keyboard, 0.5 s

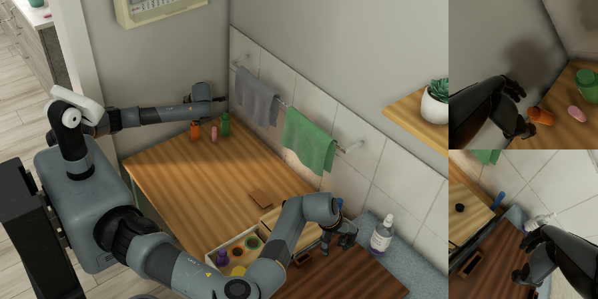R 312 1105 734, -4 97 -25, 84 17 52, 47, tips 17 15 124, 26 78 125, 6 79 124, -13 40 66. L -125 1226 1453, -12 99 -3, 33 1 -94, 59, tips 17 -9 124, 27 -85 125, 6 -84 125, -13 -40 66. Base. Camera 1354, 0 70 72, 100 0 0

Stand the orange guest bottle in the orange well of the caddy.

L> d3 f46 w2
